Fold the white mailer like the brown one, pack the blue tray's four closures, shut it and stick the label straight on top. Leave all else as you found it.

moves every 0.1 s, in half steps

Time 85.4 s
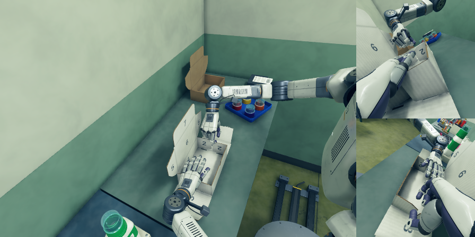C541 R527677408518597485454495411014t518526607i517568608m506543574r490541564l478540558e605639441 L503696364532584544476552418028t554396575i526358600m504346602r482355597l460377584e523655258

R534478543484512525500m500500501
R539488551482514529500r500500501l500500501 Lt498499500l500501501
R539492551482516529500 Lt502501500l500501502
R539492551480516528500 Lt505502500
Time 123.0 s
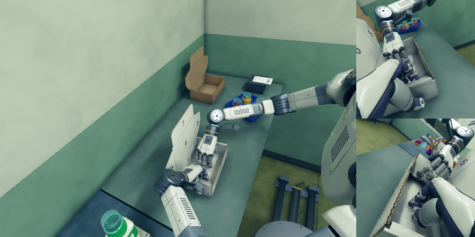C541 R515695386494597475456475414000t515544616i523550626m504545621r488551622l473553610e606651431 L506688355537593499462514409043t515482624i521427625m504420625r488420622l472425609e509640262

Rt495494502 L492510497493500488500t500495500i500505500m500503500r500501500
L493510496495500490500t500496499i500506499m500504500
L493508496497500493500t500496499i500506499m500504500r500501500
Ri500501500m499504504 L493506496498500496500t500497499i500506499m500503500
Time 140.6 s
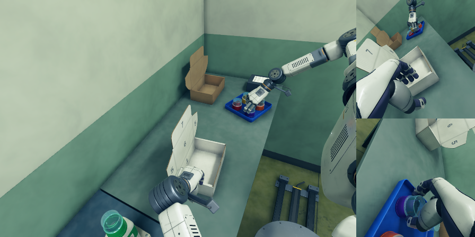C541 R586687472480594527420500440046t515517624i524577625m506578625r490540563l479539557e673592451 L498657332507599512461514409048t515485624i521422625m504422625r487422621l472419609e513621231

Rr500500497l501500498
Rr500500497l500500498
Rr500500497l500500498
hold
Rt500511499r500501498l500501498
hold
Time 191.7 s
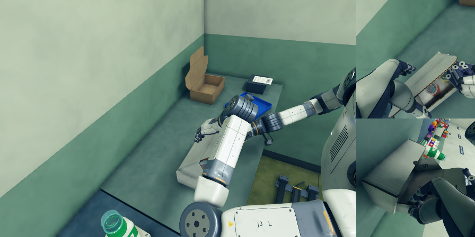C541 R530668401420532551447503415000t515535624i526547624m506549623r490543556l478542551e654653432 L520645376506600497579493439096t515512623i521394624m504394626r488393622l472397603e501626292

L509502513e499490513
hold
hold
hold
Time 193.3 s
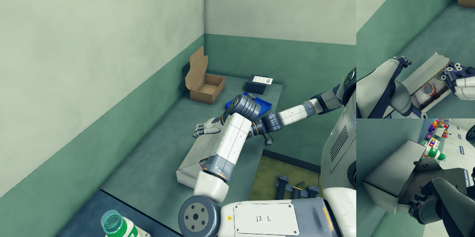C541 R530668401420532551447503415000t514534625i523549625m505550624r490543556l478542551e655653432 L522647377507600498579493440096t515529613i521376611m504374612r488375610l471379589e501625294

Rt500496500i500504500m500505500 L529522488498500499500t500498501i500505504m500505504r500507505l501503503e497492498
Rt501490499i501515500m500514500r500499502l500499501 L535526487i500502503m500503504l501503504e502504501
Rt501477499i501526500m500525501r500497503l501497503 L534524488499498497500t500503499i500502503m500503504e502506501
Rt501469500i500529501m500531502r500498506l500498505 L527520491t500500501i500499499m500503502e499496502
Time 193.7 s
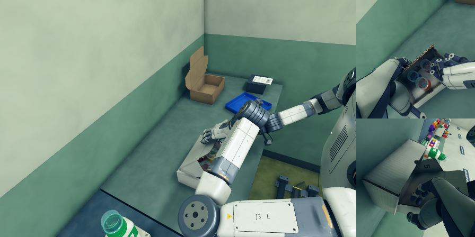C541 R530668401420532551447503415036t515518624i524569625m505570625r490541558l479540553e654653432 L529652374508600497580492441096t515528614i521378614m504377616r488380614l472384593e500624294

Rt500468500i500535501m500531502r500499504l500499503 L516512494498500499500t500498502m500501501e496488500
R508496495t500481500i500525500m501524500l500500502 L509508496t500497501i500506503m500503500r500504503l500503503e496488500
R520492487r500500502l501500502 Lt500497501i500507504m500503501r500505503l500504503
R534486488498500496500 Lt500497501i500507504m500504502r500505503
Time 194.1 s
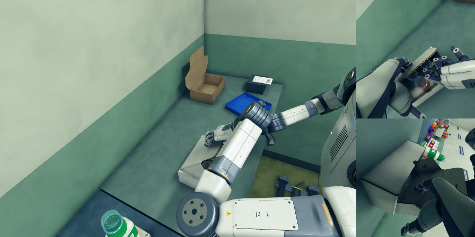C541 R533667399420532551447503415090t515494624i524599625m506598625r490540562l479539556e656653431 L531653374508600497580492440096t515524616i521382616m504380616r488384616l473389598e500622294

R545480500490502489500t500501500r500500502 Lt500497501i500505503r500502501l499501501
R545478519483502482500r500500502l500500502 Lm500502501l499499500
R539480539477502476500r500500502 Lt500502499i500498499m500499500r499495496l500495496
R532482551474500474500r500500502l500500502 Ll500494495
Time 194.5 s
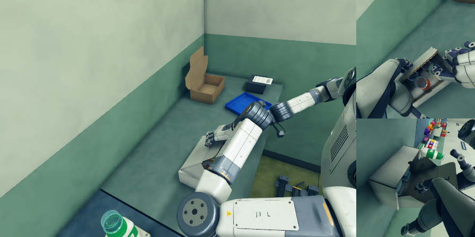C541 R542664404427549547446500416089t515495624i524599625m506599625r490540565l478539559e661641440 L531653374508600497580492440096t515523616i521382617m504381618r487382615l472388596e500622294

R531484555473500471500r500500502 Lt500503499r500496497
R519488560475500472500
R496496566475500472500
R465504573477500473500
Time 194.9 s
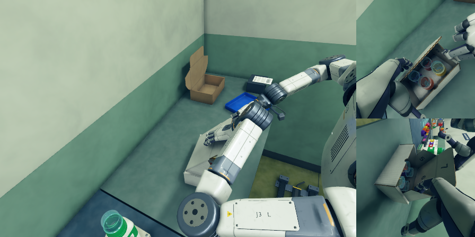C541 R544662417438570535446495416090t515495624i524599625m507601625r490540566l479539559e661619451 L531653373508600497580492440096t515525616i521380616m504380617r488380613l472384593e500622294

R437512573479498473500m500498501
R414516561480496475500 L500504500i500501501
R395516542480496475500 L501510498499500497500i500502501
R390516520480496475500m499499500 L505516496498500496500
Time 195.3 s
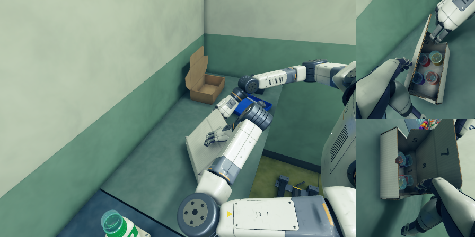C541 R526666428451585522447492415089t515495624i524599625m507600626r490540566l479539559e644623454 L531654373509600496580491440096t515525616i521380615m504380617r488380613l472384593e500623294

R385514505482496477500 L508522495496500495500i500503502
R390516487482496477500 L508526495496500495500
R403518462483496475500m499498500 L507530497i501506503
R413520440483496475500 L507532497496502495500i502508504
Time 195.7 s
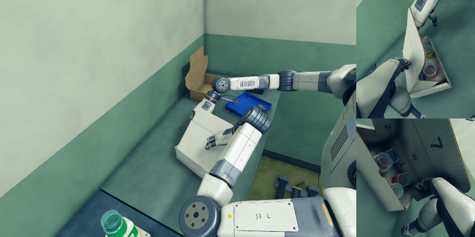C541 R505670422467594508450489414089t515495624i524599625m506600625r490540566l479539559e615631449 L532658373510599495580489441096t515525615i518376613m504380617r488380613l472384593e501625293

R425520421483496475500m499497500 L506530499i503510505
R434520413483498478500 L504526498i504511505
R438520408483498478500 Li505511505
R446526418487498480500m501501500 L503512499496502495500i505510505
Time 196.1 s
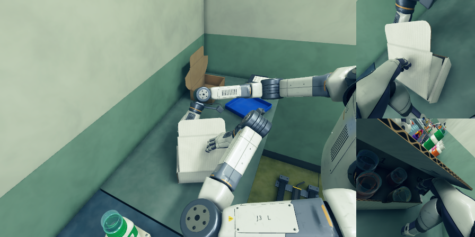C541 R492675404483598494450486414088t515495624i524599625m506597625r490540566l479539559e592633438 L532661372510599495580489441096t515526615i518382615m504380617r488380613l472384593e501627292

R459536438491498485500 Li506509505
R475542461495500490500m500502500 Li505504503
R492538483498500496500 Li502499500
R500526496m499502500 Li501497499
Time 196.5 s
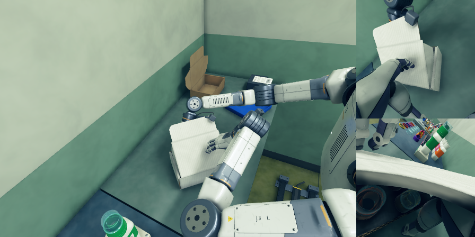C541 R488682397489599490450486414089t515495624i524600625m507599625r490540566l479539559e583635429 L533662372512599494579486441096t515525616i523388619m504380617r488380613l472384593e501628292

R502512501 Li499495498
Li499495498
Rm500501501 Li498495498
Li499495498
Rt500505500i500493501m500495500 Li499496497
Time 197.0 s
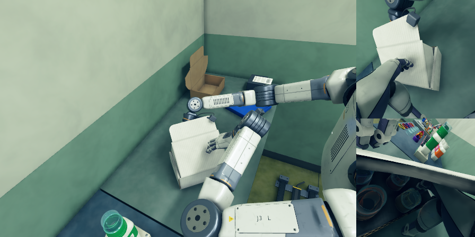C541 R488682397488599490450485415090t515495624i523600625m506600626r490540566l479539559e583635429 L533662372512599494579486441096t515525616i521383617m504380617r488380613l472384593e501627292

R501504503m500496500
R502500504t500505500m500496500 Li500497498
R503498507t500505500i500494500m500495500
R503496507t500505500i500494500
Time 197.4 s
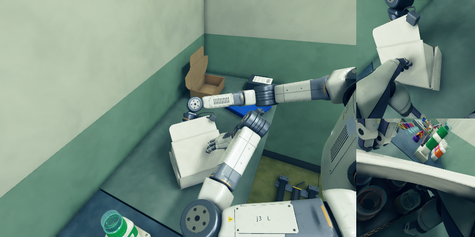C541 R488682397489599490450486414079t515501624i523595625m506595625r490540566l479539559e583635429 L533662372512599494579486441096t515525616i521380615m504380617r488380613l472384593e501627292

R503492507501496498500t500505500i500494500m500495500
R503492507501492498500t500505500i500494500m500495500
R504494505499488497500t500504500i500494500m500495500 Li500501500
R506496506499486497500t500504500i500499500m500495500
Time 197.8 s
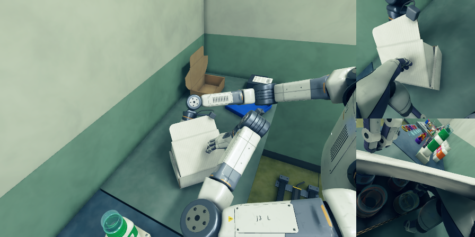C541 R489680398491599490455486412067t515507624i523588625m506589625r490540566l479539559e582634429 L533662372512599494579486441096t515525616i521379615m504380617r488380613l472384593e501627292

R506498506499484497500t500504500m500495500 Li500501501
R506498506499484497500t500504500m500495500 Li500501501
R504498505499484497500t500504500m500495500
R504498505498484499500t500504500m500495500
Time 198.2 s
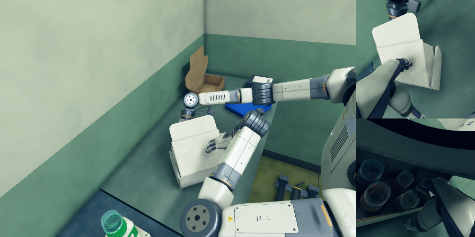C541 R490680399494599488465487407059t515512624i523589625m506583625r490540566l479539559e579632428 L533662372512599494579487441096t515525616i521380616m504380617r488380613l472384593e501627292

R504500505499484497500t500504500m500495500 Li500501501
R506500506501484498500t500504500m500495500
R505500503501482498500t500503500m500495500
R507500504499482497500t500503500m501495500 Li501501500
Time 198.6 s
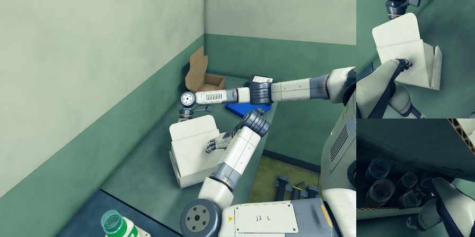C541 R491680400496599487476487404051t515516624i523589625m506577625r490540566l479539559e575630426 L533662372512599494579487441096t515525616i520381616m504380617r488380613l472384593e501627292

R507498504499484497500t500503500m501495500 Li501501500
R507498504498484499500t500503500m500495500 Li501501500
R508500503498484499500t500503500m500495500
R506500502500486500500t500503500m500495500
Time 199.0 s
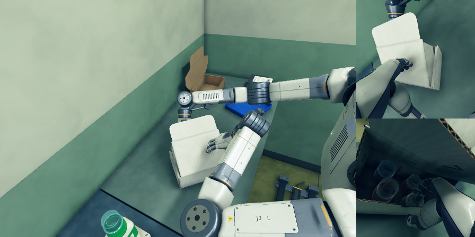C541 R493679401499599486488486402045t515519624i523589625m506571625r490540566l479539559e572627423 L533662372512599494579486441096t515525616i521382616m504380617r488380613l472384593e501627292

R506500502501490498500t500503500m500495500
R504502500501494498500t500503500m500495500
R503504499t500504500m500495500
R500508500m500494500 Li501500500
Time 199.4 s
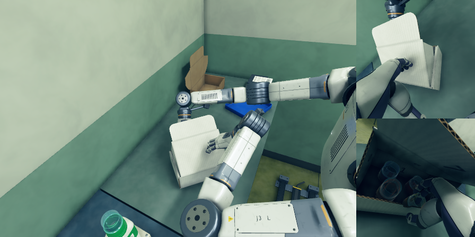C541 R494680401500599487493487401038t515523624i523589625m506564626r490540566l479539559e571627422 L533662372512599494579486441096t515525616i521382616m504380617r488380613l472384593e501627292

R502512501t500504500m500494500 Li501499500
R502516501t500504500m500495500
R501520503t500504500m500496500
R500522504t500504500m500497501
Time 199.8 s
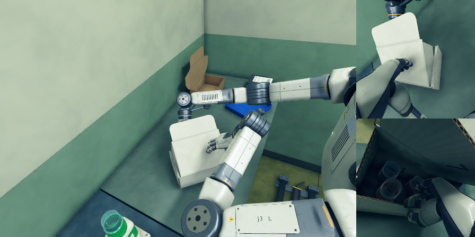C541 R494680400499599486494486401029t515528625i523589625m506556623r490540566l479539559e571627422 L533662372512599494579487441096t515525616i522381616m504380617r488380613l472384593e501627292

R500522504t500504500
Rt500504500
Rt500499500m500500503 Li499500500
Rm500500503
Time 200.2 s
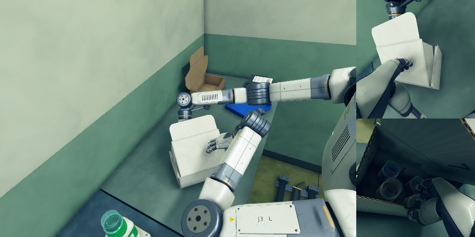C541 R494680400499599486494486401026t515530625i523589625m506554623r490540566l479539559e571627422 L533662372512599494579487441096t515525616i521381616m504380617r488380613l472384593e501627292

Rm500502502
R501522506t500508498i500496500r500500499
Rt501518495i500491500m500501501r500500497l500500498 Li500500499
Rt503526491i499486500m500496499l501500497
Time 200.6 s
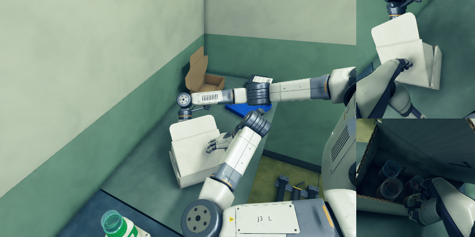C541 R494681400499599486494486401022t515532624i524587625m506551621r490540565l478539559e571627422 L533662372512599494579487441096t515525616i521382616m504380617r488380613l472384593e501627292

Rt503526489i499486499m499494498r500500497
Rt504525490i498488499m499493498r500500497l501501497 Li501499500
R499514502r500500497
R499510502r500500497l500500498
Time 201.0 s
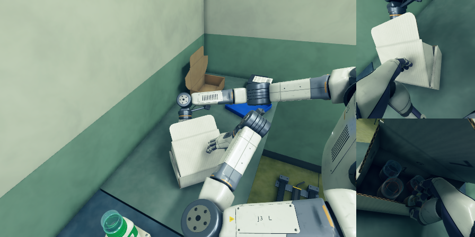C541 R494681401499599486494486401016t514535623i524582625m505552621r490540561l479540555e571627422 L533662372512599494579487441096t515525616i521381616m504380617r488380613l472384593e501627292

R497506501r500500497l500500498
R497502501t506525490m500490497l500500498
R497500501i498491499m500489496r500501497l500501498e501494506
R497498501
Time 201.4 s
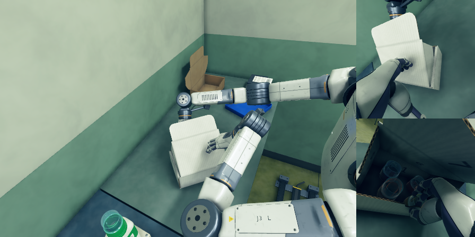C541 R494681401500599486494486401015t514535624i524580625m505551622r490541558l479540553e571627422 L533662372512599494579487441096t515525616i521382616m504380617r488380613l472384593e501627292

R501498503 L500504500i501498499
R505498503500506500500t506527489m500488495r499501499l500501499 L502508497498504499500
R510498504500510500500 L501510491498508499500
R513498506500510500500 L497508486498512499500
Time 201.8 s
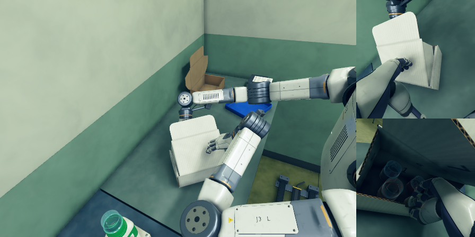C541 R495680402499599487491487401013t513535624i523575625m504552623r490542556l478541551e573628425 L533663371512599493578487439096t515525616i521380615m504380617r488380613l472384593e501628291

R513500509500512500500i500498500m501486492r500502499 L494506484500514500500
R516502508498514499500t506524490i500497500m501487492 L491504480499514497500i501501501
R518502509499516497500 L490502479499516497500
R521500508501516498500t505525490i500494499m498483491 L485502479498518499500
